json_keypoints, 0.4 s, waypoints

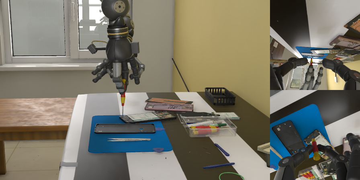R 338 76 801, 9 6 -99, 30 95 8, 6, tips 0 -12 144, 23 78 145, 0 11 146, -23 78 145. L 348 270 788, 0 -71 -70, 100 0 0, 29, tips 0 24 129, 23 -102 129, 0 -23 131, -23 -103 129. Base. Camera 322 -1054 1051, 4 97 -22, 100 -4 0
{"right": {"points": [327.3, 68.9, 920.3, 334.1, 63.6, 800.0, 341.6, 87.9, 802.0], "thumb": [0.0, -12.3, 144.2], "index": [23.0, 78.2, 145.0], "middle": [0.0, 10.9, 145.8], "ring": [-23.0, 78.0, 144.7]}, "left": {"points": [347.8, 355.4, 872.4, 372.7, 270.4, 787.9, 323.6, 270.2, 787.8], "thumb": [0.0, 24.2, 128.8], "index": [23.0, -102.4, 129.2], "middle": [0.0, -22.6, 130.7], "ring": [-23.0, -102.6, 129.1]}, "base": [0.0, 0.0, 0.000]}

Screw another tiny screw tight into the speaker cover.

{"right": {"points": [334.8, 66.3, 925.5, 341.3, 67.7, 805.3, 334.2, 86.3, 806.8], "thumb": [0.0, 5.8, 135.8], "index": [23.0, 78.8, 144.5], "middle": [0.0, -18.4, 129.6], "ring": [-23.0, 78.3, 144.6]}, "left": {"points": [348.1, 354.2, 873.7, 373.1, 270.2, 788.0, 323.3, 270.0, 788.1], "thumb": [0.0, 24.1, 128.8], "index": [23.0, -101.6, 130.0], "middle": [0.0, -22.7, 130.7], "ring": [-23.0, -102.6, 129.2]}, "base": [0.0, 0.0, -0.001]}
